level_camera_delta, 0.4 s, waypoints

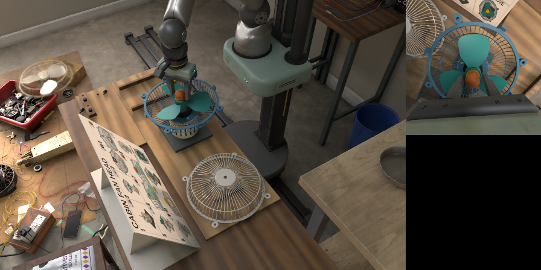R -108 780 856, 0 100 0, -90 0 43, 47. Base. Camera 1797, -3 76 65, 100 4 0

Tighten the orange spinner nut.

R500500500500398500500 B500500500
